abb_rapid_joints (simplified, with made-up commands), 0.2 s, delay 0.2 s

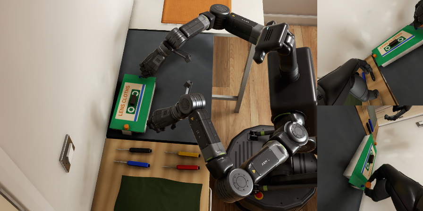R joints 102 37 -71 94 66 -58 -27, 687 -106 81, 60 -18 -78, 30 96 0, 6, tips 15 31 124, 16 60 125, 6 44 64, -10 41 57, -22 41 51. L joints 127 50 -85 109 76 -86 60, 568 195 137, 0 0 -100, -100 -1 0, 56, tips 15 -11 124, 24 -82 125, 6 -82 125, -10 -40 66, -21 -39 60. Torso joints 102. Base. Camera 463 919 1399, 9 -54 -84, -99 -11 -4
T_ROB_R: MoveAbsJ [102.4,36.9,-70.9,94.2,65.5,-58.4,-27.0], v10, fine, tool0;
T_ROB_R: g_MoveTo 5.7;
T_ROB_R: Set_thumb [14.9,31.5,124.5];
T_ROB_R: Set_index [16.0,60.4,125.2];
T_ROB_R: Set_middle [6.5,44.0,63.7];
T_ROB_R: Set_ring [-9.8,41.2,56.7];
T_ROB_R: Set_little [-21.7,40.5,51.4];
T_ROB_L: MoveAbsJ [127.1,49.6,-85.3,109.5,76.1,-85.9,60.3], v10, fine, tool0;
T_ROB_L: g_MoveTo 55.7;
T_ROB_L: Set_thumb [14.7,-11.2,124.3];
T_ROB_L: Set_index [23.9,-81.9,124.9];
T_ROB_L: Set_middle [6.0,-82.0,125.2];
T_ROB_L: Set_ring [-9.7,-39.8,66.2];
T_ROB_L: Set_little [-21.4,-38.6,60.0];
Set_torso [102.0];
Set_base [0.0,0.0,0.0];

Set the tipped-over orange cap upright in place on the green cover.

T_ROB_R: MoveAbsJ [105.2,31.8,-70.2,84.4,71.6,-66.6,-17.8], v200, fine, tool0;
T_ROB_R: g_MoveTo 0.0;
T_ROB_R: Set_thumb [15.8,40.6,122.3];
T_ROB_R: Set_index [17.5,51.5,122.6];
T_ROB_R: Set_middle [6.5,45.0,63.0];
T_ROB_R: Set_ring [-9.9,43.1,55.8];
T_ROB_R: Set_little [-21.7,41.5,50.6];
T_ROB_L: g_MoveTo 56.0;
T_ROB_L: Set_thumb [14.8,-11.0,124.3];
T_ROB_L: Set_index [23.9,-82.1,124.9];
T_ROB_L: Set_middle [5.9,-82.0,125.2];
T_ROB_L: Set_ring [-9.8,-39.9,65.5];
T_ROB_L: Set_little [-21.2,-38.6,60.0];
